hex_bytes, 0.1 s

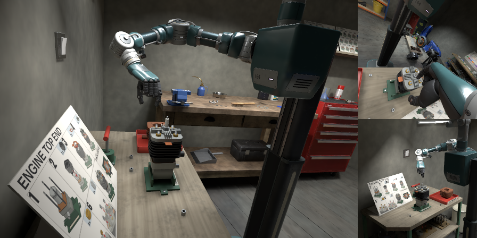R -88 179 730, 9 100 -3, 89 -10 -44, 33, tips 15 13 125, 15 79 126, 6 44 74, -10 40 66, -22 39 60. Base. Camera 1265, 4 30 95, 99 -12 0

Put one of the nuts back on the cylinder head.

8117698E681B7F2928C9880082A8008007BD7FF800800800800800800800800800800800800
